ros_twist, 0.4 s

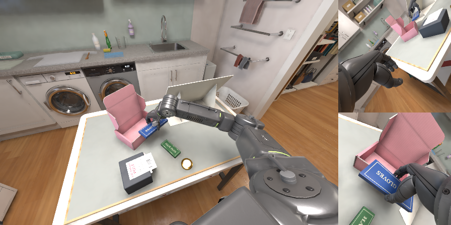R 542 -171 923, 0 -1 -100, 93 36 -1, 52, tips 13 9 105, 20 73 105, 5 73 105, -8 35 47, -18 35 43. L 347 352 951, 21 -15 -97, -79 55 -26, 28, tips 12 -19 105, 18 -60 105, 3 -60 105, -10 -60 103, -23 -62 91. Base. Head -28 42. Camera 126 -39 1403, 66 -35 -67, -47 -88 0

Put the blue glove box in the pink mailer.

right_twist: {linear: {x: 0.125, y: 0.086, z: -0.021}, angular: {x: 0.00, y: -0.01, z: 0.10}}
right_gripper: {position: 0.037}
right_thumb: {thumb_x: 0.000, thumb_y: 0.000, thumb_z: 0.000}
right_index: {index_x: 0.000, index_y: 0.000, index_z: 0.000}
right_middle: {middle_x: 0.000, middle_y: 0.000, middle_z: 0.000}
right_ring: {ring_x: 0.000, ring_y: 0.000, ring_z: 0.000}
right_little: {little_x: 0.000, little_y: 0.000, little_z: 0.000}
left_twist: {linear: {x: 0.000, y: 0.001, z: -0.001}, angular: {x: 0.00, y: 0.00, z: 0.00}}
left_gripper: {position: 0.028}
left_thumb: {thumb_x: 0.000, thumb_y: 0.000, thumb_z: 0.000}
left_index: {index_x: 0.000, index_y: 0.000, index_z: 0.000}
left_middle: {middle_x: 0.000, middle_y: 0.000, middle_z: 0.000}
left_ring: {ring_x: 0.000, ring_y: 0.000, ring_z: 0.000}
left_little: {little_x: 0.000, little_y: 0.000, little_z: 0.000}
cmd_vel: {linear: {x: 0.000, y: 0.000}, angular: {z: 0.000}}
head: {pan: 0.00, tilt: 0.00}
